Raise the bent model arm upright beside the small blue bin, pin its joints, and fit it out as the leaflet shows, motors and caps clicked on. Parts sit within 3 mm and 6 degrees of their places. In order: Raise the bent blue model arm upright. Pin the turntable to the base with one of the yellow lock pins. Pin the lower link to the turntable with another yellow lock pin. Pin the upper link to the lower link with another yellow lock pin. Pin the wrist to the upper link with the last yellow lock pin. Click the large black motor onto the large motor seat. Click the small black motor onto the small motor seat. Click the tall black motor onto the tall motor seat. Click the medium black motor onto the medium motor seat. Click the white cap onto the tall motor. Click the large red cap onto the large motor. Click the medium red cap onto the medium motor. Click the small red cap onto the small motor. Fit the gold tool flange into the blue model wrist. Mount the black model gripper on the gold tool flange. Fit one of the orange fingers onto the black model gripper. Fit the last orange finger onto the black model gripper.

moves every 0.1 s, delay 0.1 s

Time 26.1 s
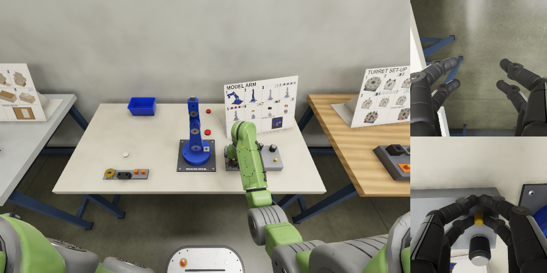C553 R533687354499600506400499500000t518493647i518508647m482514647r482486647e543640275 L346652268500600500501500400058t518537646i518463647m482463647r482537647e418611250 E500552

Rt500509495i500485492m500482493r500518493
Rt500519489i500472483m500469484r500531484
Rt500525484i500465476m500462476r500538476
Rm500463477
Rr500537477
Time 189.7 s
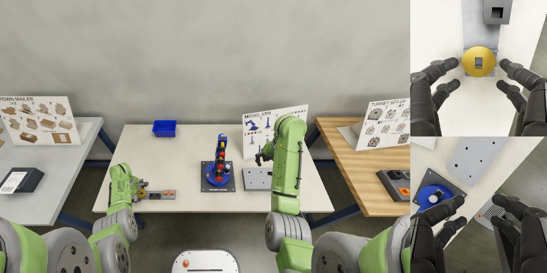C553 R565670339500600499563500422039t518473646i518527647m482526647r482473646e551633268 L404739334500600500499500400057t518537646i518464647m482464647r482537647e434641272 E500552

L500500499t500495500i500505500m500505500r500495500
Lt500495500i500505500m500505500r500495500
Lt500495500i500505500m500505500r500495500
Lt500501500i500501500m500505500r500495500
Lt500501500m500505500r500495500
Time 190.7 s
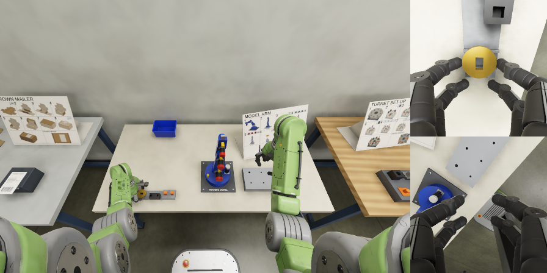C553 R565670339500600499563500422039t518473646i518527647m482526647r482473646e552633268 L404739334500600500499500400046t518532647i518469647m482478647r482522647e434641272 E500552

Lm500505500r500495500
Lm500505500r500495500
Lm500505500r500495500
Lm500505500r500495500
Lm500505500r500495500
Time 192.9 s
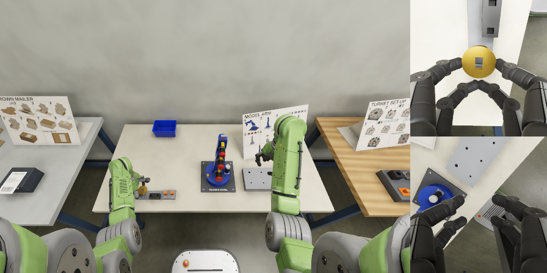C553 R565670339500600499563499422039t518473646i518527647m482526647r482473646e552633268 L411724334499600501499501400041t518529646i518471646m482495645r482505645e438642265 E500552

L541451499
L542452501
L542452503
L542452506
L543453509
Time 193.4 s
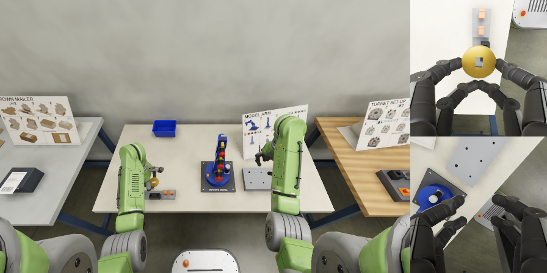C553 R565670339500600499563499422039t518473646i518527647m482526647r482473646e551633268 L432698335500600501500501400041t518529646i518471646m482495645r482505645e445639258 E500552

L543454511
L544455513
L544455515
L544455516
L543455515
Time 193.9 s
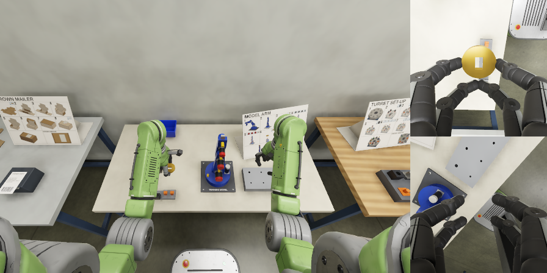C553 R565670339500600499563500422039t518473646i518527647m482526647r482473646e551633268 L455674342500600500500500400041t518529646i518471646m482495645r482505645e449632266 E500552

L543455515
L543455515
L543456516500500500500
L543456516
L544457515
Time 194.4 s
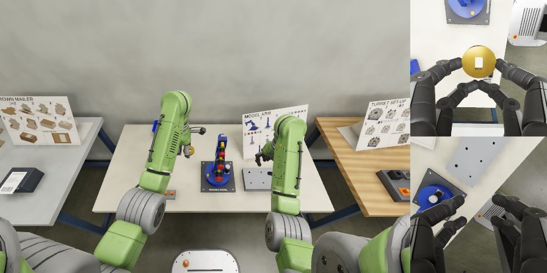C553 R565670339500600499563500422039t518473646i518527647m482526647r482473646e551633268 L478651350499600500500500400041t518529646i518471646m482495645r482505645e457617279 E500552

L545460515
L545467513
L544476510
L541487507
L535496505
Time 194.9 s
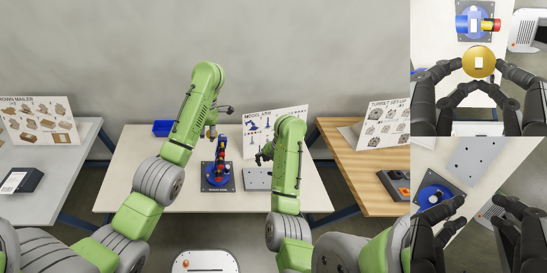C553 R565670339500600499563500422039t518473646i518527647m482526647r482473646e551633268 L501635357499600499500499400041t518529646i518471646m482495645r482505645e470600291 E500552

L522505502
L508510500
L500509499
hold
hold
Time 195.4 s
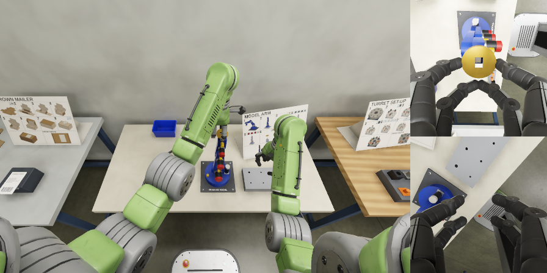C553 R565670339500600499563500422039t518473646i518527647m482526647r482473646e551633268 L510637359499600500500500400041t518529646i518471646m482495645r482505645e476601295 E500552

hold
hold
hold
hold
L498499498
hold
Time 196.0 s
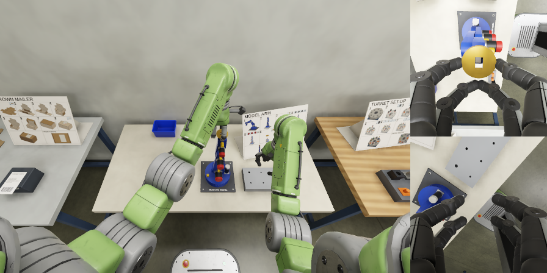C553 R565670339500600499563500422039t518473646i518527647m482526647r482473646e551633268 L510637359500600500500500400041t518529646i518471646m482495645r482505645e476602295 E500552

hold
hold
L501501499
L503503500500501501500
hold
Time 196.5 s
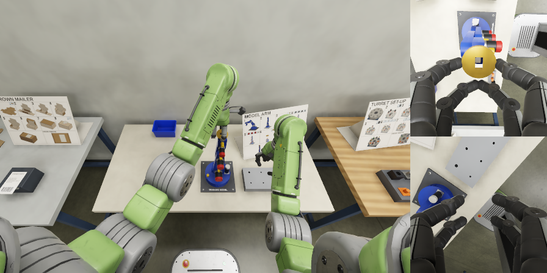C553 R565670339500600499563500422039t518473646i518527647m482526647r482473646e551633268 L510638359500600500500500400041t518529646i518471646m482495645r482505645e476602295 E500552

L500500499
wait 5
L498499499
hold
hold
L499499498
hold
L499501498501500500500
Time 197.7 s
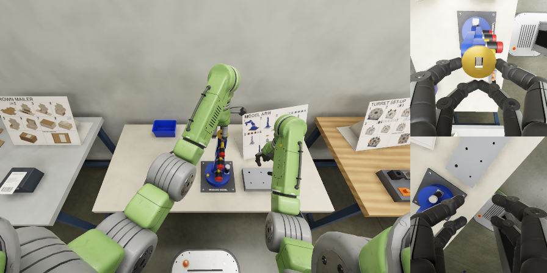C553 R565670339500600499563500422039t518473646i518527647m482526647r482473646e551633268 L510638359499600500499500400041t518529646i518471646m482495645r482505645e476602295 E500552

L500503498e499502499
L500504498501501500500e499501499
L499503499e499501500
L498503499e499501501
Le499500502
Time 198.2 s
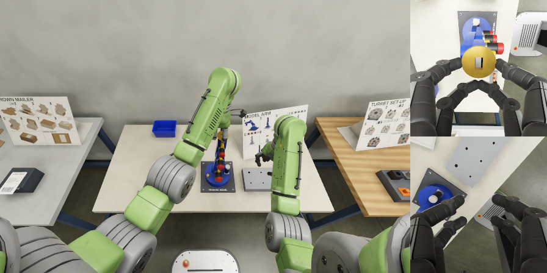C553 R565670339500600499563500422039t518473646i518527647m482526647r482473646e551633268 L511640359499600501499501400041t518529646i518471646m482495645r482505645e476604294 E500552

hold
hold
L499503499
L499507499
L499508498500499499500
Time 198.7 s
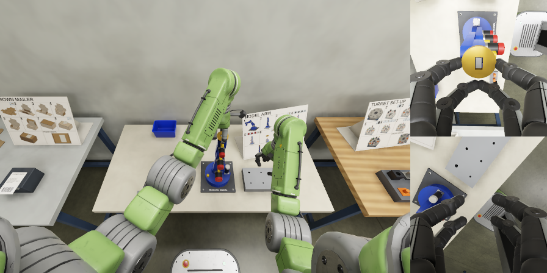C553 R565670339500600499563500422039t518473646i518527647m482526647r482473646e551633268 L511641359499600501499501400041t518529646i518471646m482495645r482505645e476604294 E500552

L499506499
L498505499
L499504499
L499502498
hold
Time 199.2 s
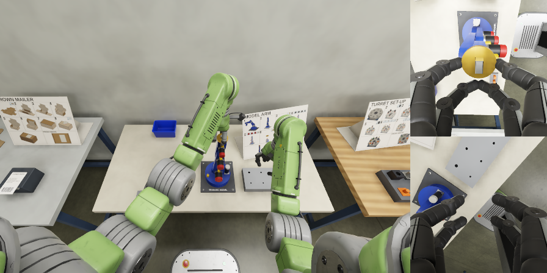C553 R565670339500600499563500422039t518473646i518527647m482526647r482473646e551633268 L511645359499600501500501400041t518529646i518471646m482495645r482505645e476607294 E500552

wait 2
Lt500487497i500519495m500516492r500484492
L499500498t500499500i500500501m500501500r500499500
Lt500501500i500499500m500499500r500501500
Lt500501500i500499500m500499500r500501500
Lt500502499i500499499m500499499r500501499
Lt500502500i500498500m500498499r500502499
L499500499t500509500i500491500m500487500r500513500
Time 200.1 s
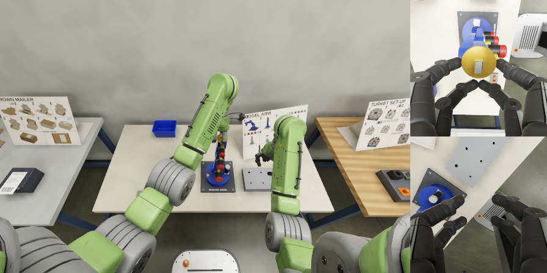C553 R565670339500600499563500422039t518473646i518527647m482526647r482473646e551633268 L511645359500600501500501400046t518531646i518469647m482493646r482507646e476607294 E500552

Lt500513500i500485500m500476501r500524501
Lt500509500i500488500m500474501r500526501
Lt500502500i500496500
Lt500497500i500502500m500490500r500510500
Lt500496500i500505500
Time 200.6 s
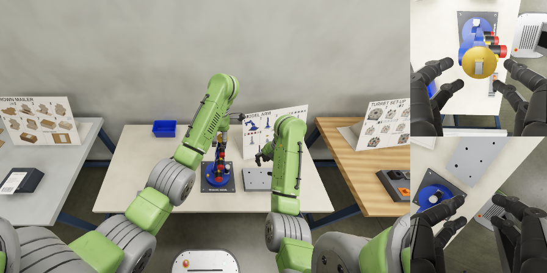C553 R565670339500600499563500422039t518473646i518527647m482526647r482473646e551633268 L511645359499600501499501400070t518543646i518456646m482467647r482533647e476607294 E500552

L498497498i500502500m500503500r500497500
L492489498t500493500i500507500m500505500r500495500
L483482496499500500500t500489500i500511500
L464485493t500489500i500512500m500505500r500495500
L447496489498500500500t500495500i500505500m500505500r500495500
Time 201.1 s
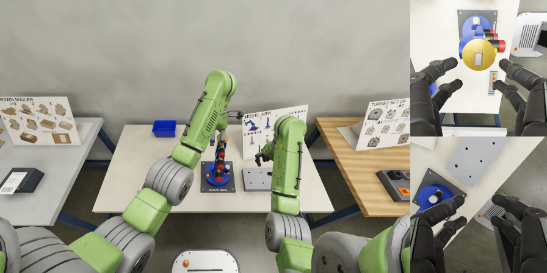C553 R565670339500600499563500422039t518473646i518527647m482526647r482473646e551633268 L508641358500600501499501400053t518534646i518464647m482468647r482532647e474605293 E500552

L442513485t500497500i500505500
L445527482t500494499i500509498m500509498r500491498
L449537481t500499500i500502500m500501500r500499500
L452542482
L454544482i500498501
